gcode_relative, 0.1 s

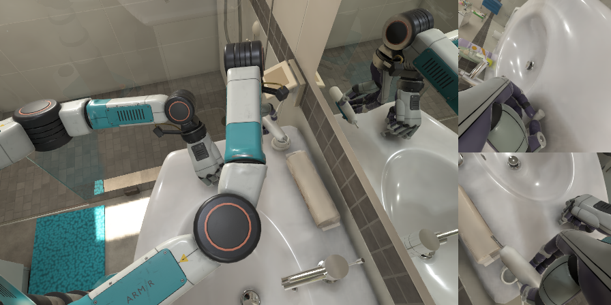R 668 -278 1027, 58 -36 -73, -72 21 -67, 24, tips 15 27 122, 21 66 123, 4 66 123, -12 63 120, -28 63 108. L 520 -191 902, 19 -18 -97, 69 72 0, 0, tips 17 -38 103, 19 -56 103, 7 -33 79, -8 -29 72, -17 -30 63. Camera 262 -409 1633, 41 25 -88, 51 -86 -1

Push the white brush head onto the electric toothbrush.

T1 G91 G1 X0.0 Y0.0 Z0.0 A0.0 B0.0 C0.0 S9.1
T2 G91 G1 X-0.9 Y0.4 Z8.9
T2 M100 (middle) 0.0 0.5 -1.1
T2 M100 (ring) 0.0 0.3 -1.0
